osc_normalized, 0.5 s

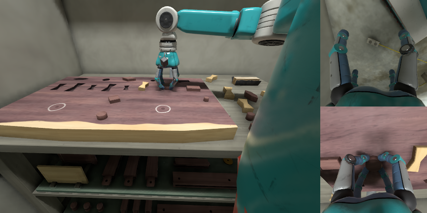R 409 -473 852, -1 0 -100, 96 -29 -1, 33, tips 0 -22 123, 22 0 123, 0 24 123, -24 0 123. L 44 375 378, 0 0 -100, 0 -100 0, 126, tips 0 73 123, 73 0 123, 0 -73 123, -73 0 123. Base. Head -52 30. Camera 132 -71 1040, 53 -68 -50, -79 -61 0

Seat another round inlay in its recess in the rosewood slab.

[0.002, -0.001, 0.005, 0.000, 0.000, 0.000, 0.34, 0.000, -0.101, 0.031, 0.090, -0.006, 0.022, -0.013, 0.112, 0.030, -0.117, -0.013, 0.033, 0.000, 0.000, 0.000, 0.000, 0.000, 0.000, -1.00, 0.000, 0.000, 0.000, 0.000, 0.000, 0.000, 0.000, 0.000, 0.000, 0.000, 0.000, 0.000, 0.000, 0.000, 0.000, 0.000, 0.000]
